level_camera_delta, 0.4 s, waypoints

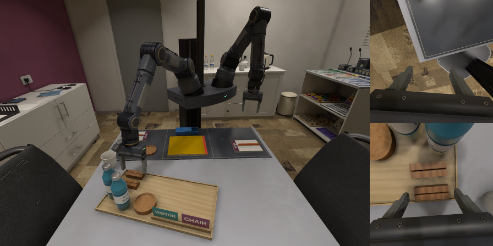R -242 527 588, -4 99 -14, -97 0 26, 93. L 403 449 1018, -1 100 0, -93 -1 36, 76. Base. Camera 581, -1 46 89, 100 3 0

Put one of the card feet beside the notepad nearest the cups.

R499529500500500500500 L500500500500500500500 B500500500
